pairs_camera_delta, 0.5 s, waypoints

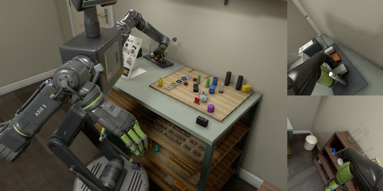R -57 126 616, 1 83 55, 96 14 -23, 96, tips 15 -12 123, 21 106 124, 4 106 125, -13 107 122, -28 104 102. L 144 -288 1813, 18 76 63, 49 48 -72, 17, tips 16 -30 124, 24 -63 125, 6 -62 124, -10 -43 56, -22 -42 51. Base. Camera 801, -1 -84 -55

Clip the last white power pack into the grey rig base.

R: position x=+2 y=-4 z=+2 rotation rx=-0.2 ry=-0.1 rz=+0.1 | L: position x=+1 y=-3 z=-1 rotation rx=-0.4 ry=+0.0 rz=+0.6 grip=+5 thumb thumb_x=+0 thumb_y=+4 thumb_z=+0 index index_x=+0 index_y=-4 index_z=+0 middle middle_x=+0 middle_y=-4 middle_z=+0 ring ring_x=+0 ring_y=+0 ring_z=+0 little little_x=+1 little_y=+0 little_z=+0 | base forward=+0 left=+0 turn_left=+0.0
